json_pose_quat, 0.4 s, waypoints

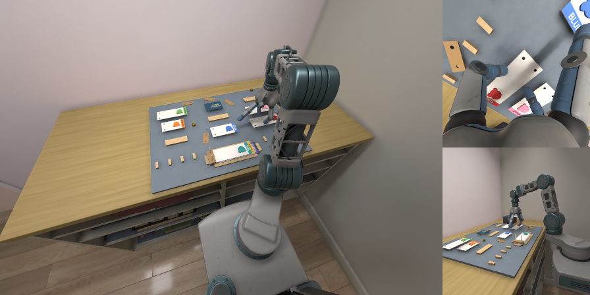R 521 -227 1014, -1 0 -100, 100 0 -1, 51, tips 0 -35 157, 124 0 138, 0 35 157, -124 0 138. Base. Head -17 53. Camera 11 142 1544, 58 -17 -80, -29 -96 0
{"arm": {"position": [0.521, -0.227, 1.014], "rotation": [0.002, -0.708, -0.706, 0.003], "gripper": 0.051, "thumb": [0.000, -0.035, 0.157], "index": [0.124, 0.000, 0.138], "middle": [0.000, 0.035, 0.157], "ring": [-0.124, 0.000, 0.138]}, "base": [0.000, 0.000, 0.000], "head": [-0.290, 0.927]}

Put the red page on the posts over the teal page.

{"arm": {"position": [0.522, -0.227, 0.996], "rotation": [0.000, -0.709, -0.705, 0.001], "gripper": 0.052}}
